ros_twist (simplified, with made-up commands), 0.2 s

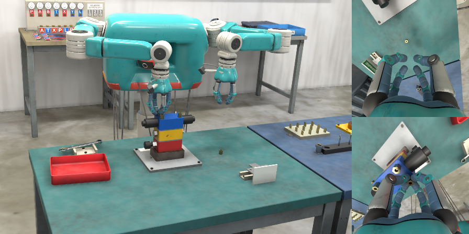R 474 -58 177, 0 -1 -100, -97 -24 0, 8, tips 0 -11 122, 10 0 122, 0 11 123, -11 0 122. L 450 189 208, 0 0 -100, -88 -47 0, 22, tips 0 18 123, 18 0 123, 0 -18 123, -18 0 123. Base. Camera 1971 -357 707, -92 22 -34, 22 97 5

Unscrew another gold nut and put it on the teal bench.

right_twist: {linear: {x: 0.001, y: 0.001, z: 0.002}, angular: {x: 0.01, y: 0.01, z: 2.26}}
right_gripper: {position: 0.000}
right_thumb: {thumb_x: 0.000, thumb_y: 0.000, thumb_z: 0.000}
right_index: {index_x: 0.006, index_y: 0.000, index_z: 0.005}
right_middle: {middle_x: 0.000, middle_y: 0.000, middle_z: 0.000}
right_ring: {ring_x: 0.000, ring_y: 0.000, ring_z: 0.000}
left_twist: {linear: {x: 0.000, y: 0.000, z: 0.000}, angular: {x: 0.00, y: 0.00, z: 0.00}}
left_gripper: {position: 0.022}
left_thumb: {thumb_x: 0.000, thumb_y: 0.000, thumb_z: 0.000}
left_index: {index_x: 0.000, index_y: 0.000, index_z: 0.000}
left_middle: {middle_x: 0.000, middle_y: 0.000, middle_z: 0.000}
left_ring: {ring_x: 0.000, ring_y: 0.000, ring_z: 0.000}
cmd_vel: {linear: {x: 0.000, y: 0.000}, angular: {z: 0.00}}
